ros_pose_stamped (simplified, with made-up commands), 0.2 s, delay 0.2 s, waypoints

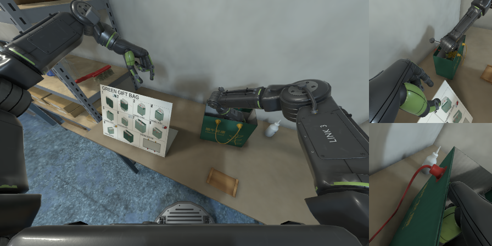R 549 -273 871, 10 -12 -99, -24 -97 10, 59, tips 15 10 124, 24 84 126, 6 84 126, -10 41 65, -21 40 59. L 535 148 1162, -37 -22 -90, -53 85 1, 15, tips 15 -26 125, 15 -68 126, 6 -44 74, -10 -40 66, -21 -39 59. Base. Head 0 50. Camera 102 1 1413, 64 0 -77, 0 -100 0
right_pose: {position: {x: 0.5487, y: -0.2729, z: 0.8708}, orientation: {x: 0.990, y: -0.117, z: 0.059, w: 0.056}}
right_gripper: {position: 0.0592}
right_thumb: {thumb_x: 0.0147, thumb_y: 0.0097, thumb_z: 0.1244}
right_index: {index_x: 0.0242, index_y: 0.0839, index_z: 0.1256}
right_middle: {middle_x: 0.0064, middle_y: 0.0838, middle_z: 0.1256}
right_ring: {ring_x: -0.0097, ring_y: 0.0413, ring_z: 0.0647}
right_little: {little_x: -0.0214, little_y: 0.0396, little_z: 0.0589}
left_pose: {position: {x: 0.5347, y: 0.1477, z: 1.1619}, orientation: {x: 0.268, y: -0.937, z: 0.058, w: 0.216}}
left_gripper: {position: 0.0153}
left_thumb: {thumb_x: 0.0150, thumb_y: -0.0256, thumb_z: 0.1249}
left_index: {index_x: 0.0152, index_y: -0.0680, index_z: 0.1258}
left_middle: {middle_x: 0.0063, middle_y: -0.0437, middle_z: 0.0741}
left_ring: {ring_x: -0.0098, ring_y: -0.0399, ring_z: 0.0662}
left_little: {little_x: -0.0214, little_y: -0.0394, little_z: 0.0594}
base: {forward: 0.0000, left: 0.0000, turn_left: 0.000}
head: {pan: -0.001, tilt: 0.871}

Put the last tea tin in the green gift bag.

right_pose: {position: {x: 0.5531, y: -0.2578, z: 0.9313}, orientation: {x: 0.990, y: -0.121, z: 0.055, w: 0.057}}
right_gripper: {position: 0.0599}
right_thumb: {thumb_x: 0.0146, thumb_y: 0.0098, thumb_z: 0.1244}
right_index: {index_x: 0.0242, index_y: 0.0848, index_z: 0.1256}
right_middle: {middle_x: 0.0064, middle_y: 0.0846, middle_z: 0.1256}
right_ring: {ring_x: -0.0097, ring_y: 0.0397, ring_z: 0.0660}
right_little: {little_x: -0.0214, little_y: 0.0386, little_z: 0.0599}
left_pose: {position: {x: 0.5345, y: 0.1474, z: 1.1621}, orientation: {x: 0.268, y: -0.937, z: 0.058, w: 0.216}}
left_gripper: {position: 0.0154}
left_thumb: {thumb_x: 0.0156, thumb_y: -0.0257, thumb_z: 0.1249}
left_index: {index_x: 0.0162, index_y: -0.0688, index_z: 0.1258}
left_middle: {middle_x: 0.0061, middle_y: -0.0439, middle_z: 0.0737}
left_ring: {ring_x: -0.0099, ring_y: -0.0400, ring_z: 0.0655}
left_little: {little_x: -0.0211, little_y: -0.0395, little_z: 0.0595}
base: {forward: -0.0004, left: -0.0002, turn_left: 0.001}
head: {pan: 0.000, tilt: 0.871}
